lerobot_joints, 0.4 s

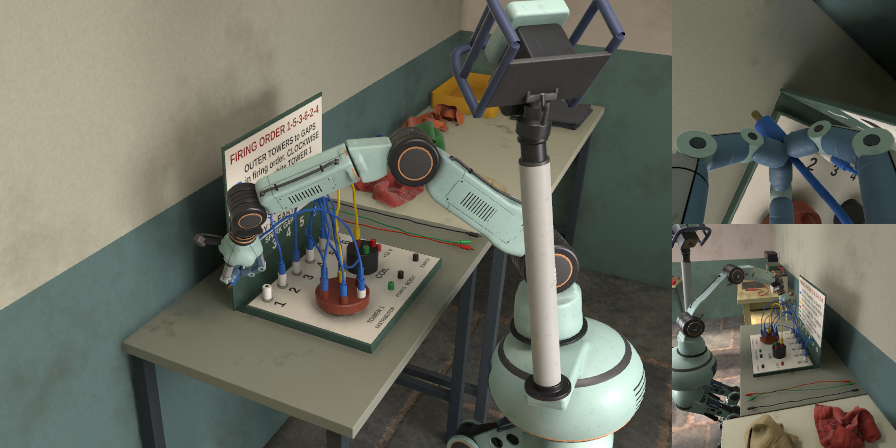R joints -32 37 67 -36 62 136, 594 239 149, 35 -30 -89, -6 -95 30, 2, tips 0 -6 127, 11 3 132, -10 3 132. Torso joints 193. Base. Camera -289 1432 1048, 41 -78 -47, -88 -47 0
{"j1.pos": -31.6, "j2.pos": 36.7, "j3.pos": 67.2, "j4.pos": -35.8, "j5.pos": 62.4, "j6.pos": 136.4, "grip.pos": 2, "thumb_x.pos": 0.0, "thumb_y.pos": -5.9, "thumb_z.pos": 127.3, "index_x.pos": 10.6, "index_y.pos": 2.7, "index_z.pos": 132.2, "middle_x.pos": -10.3, "middle_y.pos": 3.1, "middle_z.pos": 132.4, "t1.pos": 193.3, "forward.pos": 0.0, "left.pos": 0.0, "turn_left.pos": 0.0}

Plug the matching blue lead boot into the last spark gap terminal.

{"j1.pos": -32.7, "j2.pos": 36.6, "j3.pos": 68.3, "j4.pos": -46.5, "j5.pos": 73.9, "j6.pos": 116.9, "grip.pos": 0, "thumb_x.pos": 0.0, "thumb_y.pos": -1.4, "thumb_z.pos": 125.2, "index_x.pos": -6.5, "index_y.pos": -3.7, "index_z.pos": 118.0, "middle_x.pos": 6.5, "middle_y.pos": -3.9, "middle_z.pos": 119.0, "t1.pos": 193.3, "forward.pos": 0.0, "left.pos": 0.0, "turn_left.pos": 0.0}
